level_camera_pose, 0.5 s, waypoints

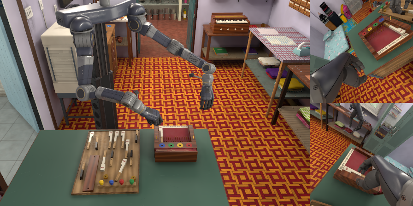R -7 912 1127, 9 98 15, 100 -8 -4, 20, tips 15 29 125, 23 65 126, 6 64 125, -10 40 62, -21 39 57. L 293 899 1283, -7 99 12, 3 -12 99, 20, tips 15 -29 124, 21 -64 125, 4 -64 126, -12 -65 122, -28 -67 109. Base. Camera 1890, 0 56 83, 100 0 0
R498728532509598515600492496020t500500500i500500500m500500500r500500500l500500500 L573725571493599512503488599020t500500500i500500500m500500500r500500500l500500500 B500500500

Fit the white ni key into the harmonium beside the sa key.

R463736534507600505600493501020i500499499r500500505l501499502 Lt500499500m500499499
